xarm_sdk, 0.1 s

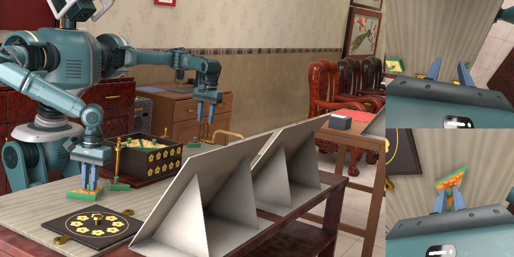R 470 -305 890, 0 0 -100, -98 -20 0, 17. L 434 363 1002, -1 -1 -100, -100 1 1, 40. Base. Camera 1483 -1350 1406, -53 82 -22, 83 56 9
right.set_servo_cartesian([469.8, -304.7, 889.9, -179.8, 0.2, -78.3])
right.set_gripper_position(133)
left.set_servo_cartesian([434.3, 362.6, 1001.9, 179.6, -0.3, -90.4])
left.set_gripper_position(308)
base.move(0.0, 0.0, 0.0)

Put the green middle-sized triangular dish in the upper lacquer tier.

right.set_servo_cartesian([469.8, -304.7, 889.8, -179.8, 0.2, -78.3])
right.set_gripper_position(0)
left.set_servo_cartesian([434.3, 362.6, 1001.9, 179.6, -0.3, -90.3])
base.move(-0.1, 0.0, 0.0)
